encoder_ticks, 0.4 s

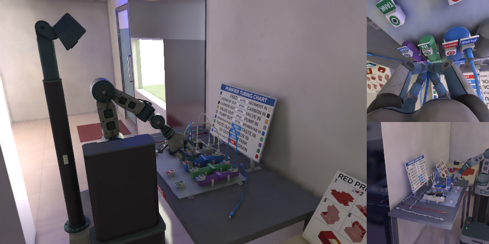R joints 12 78 -13 147 12 8 -32, 155 -398 132, -20 -61 -77, 50 -74 46, 5, tips 0 -10 156, 11 0 156, 0 14 157, -13 0 157. Torso joints 572. Base. Camera -952 117 728, 87 -37 -32, -40 -92 -2
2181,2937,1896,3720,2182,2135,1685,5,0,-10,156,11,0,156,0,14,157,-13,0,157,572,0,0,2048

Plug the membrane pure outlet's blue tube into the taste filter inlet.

2186,2922,1915,3696,2196,2170,1679,0,0,-8,155,5,0,153,0,7,153,-6,0,153,572,0,0,2048
